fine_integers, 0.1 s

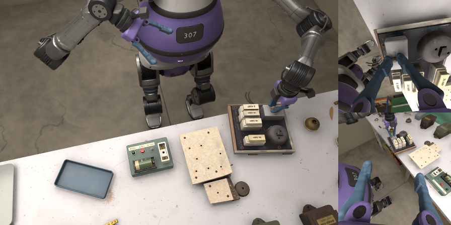R 337 -161 314, 37 71 -60, 72 -63 -30, 100. L 534 236 92, 1 0 -100, 100 -9 1, 11. Camera 894 -275 957, -44 12 -89, 23 97 1
33720,-16082,31425,-22288,-8214,-8757,10000,53386,23613,9171,23176,21127,36,1145

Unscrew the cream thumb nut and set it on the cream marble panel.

33752,-16048,31423,-22290,-8215,-8754,10000,53395,23718,9067,17769,25919,-40,45
